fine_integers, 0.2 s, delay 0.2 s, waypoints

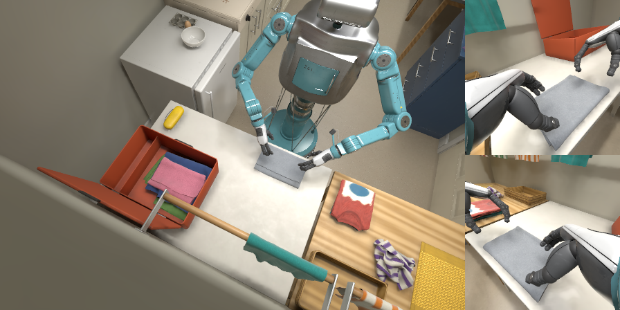R 514 -55 99, -17 53 -83, 96 28 -2, 69, tips 15 5 125, 21 89 126, 4 89 125. L 515 130 100, -4 -53 -85, -95 28 -13, 68, tips 15 -5 124, 21 -89 125, 4 -89 125. Base. Camera 1135 9 1278, -38 -17 -91, -44 90 2
51381,-5509,9863,-15777,-20945,-4518,6856,1476,518,12466,2123,8890,12569,401,8859,12548,51451,12958,9977,15939,-22069,5950,6838,1513,-546,12392,2145,-8877,12528,411,-8891,12512,0,0,0

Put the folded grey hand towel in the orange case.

50026,-5485,8408,-17454,-22491,-4862,6991,1489,418,12461,2119,8951,12564,406,8927,12547,50096,12905,8519,17660,-23286,5880,6962,1525,-456,12387,2141,-8934,12524,415,-8954,12511,28,-43,4
